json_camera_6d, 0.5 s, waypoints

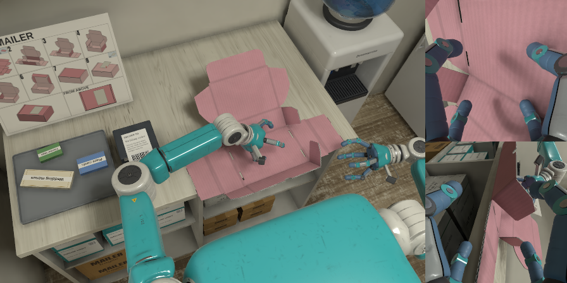R 419 60 1165, -99 15 4, -16 -97 -17, 93, tips 0 -53 123, 53 0 124, 0 53 123, -53 0 124. L 171 3 1180, 61 17 78, -23 97 -4, 88, tips 0 49 123, 53 0 123, 0 -53 123, -51 0 123. Base. Camera 1901, 2 -52 -85
{"right": {"position": [0.419, 0.060, 1.165], "rotation": [-0.017, 0.173, -0.985, -0.156, -0.973, -0.168], "gripper": 0.093, "thumb": [0.000, -0.053, 0.123], "index": [0.053, 0.000, 0.124], "middle": [0.000, 0.053, 0.123], "ring": [-0.053, 0.000, 0.124]}, "left": {"position": [0.171, 0.003, 1.180], "rotation": [0.762, 0.154, -0.629, -0.226, 0.973, -0.036], "gripper": 0.088, "thumb": [0.000, 0.049, 0.123], "index": [0.053, 0.000, 0.123], "middle": [0.000, -0.053, 0.123], "ring": [-0.051, 0.000, 0.123]}, "base": [0.000, 0.000, 0.000]}

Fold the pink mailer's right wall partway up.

{"right": {"position": [0.419, 0.040, 1.180], "rotation": [-0.010, 0.226, -0.974, -0.160, -0.962, -0.222], "gripper": 0.093, "thumb": [0.000, -0.053, 0.123], "index": [0.053, 0.000, 0.124], "middle": [0.000, 0.053, 0.123], "ring": [-0.053, 0.000, 0.124]}, "left": {"position": [0.171, 0.008, 1.184], "rotation": [0.764, 0.155, -0.626, -0.228, 0.973, -0.038], "gripper": 0.104, "thumb": [0.000, 0.065, 0.121], "index": [0.053, 0.000, 0.123], "middle": [0.000, -0.053, 0.123], "ring": [-0.059, 0.000, 0.122]}, "base": [0.000, 0.000, 0.000]}
